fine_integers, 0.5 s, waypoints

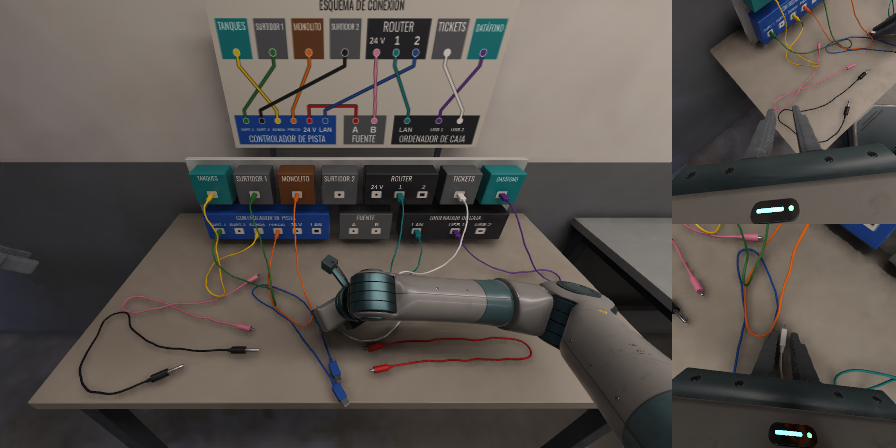R 560 28 17, 47 34 -82, 59 -81 0, 22. L 501 555 244, 48 -33 -82, -56 -83 1, 30. Base. Head 0 36. Camera 139 1 590, 81 0 -59, 0 -100 0
56014,2833,1671,-26912,-8717,-8541,2163,50114,55523,24420,27065,-8285,8585,2976,0,0,0,-19,6284

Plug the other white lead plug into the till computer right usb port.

55565,2777,2556,-26871,-8825,-8470,0,50314,54417,24266,27065,-8283,8582,2976,-2,63,0,-28,6280
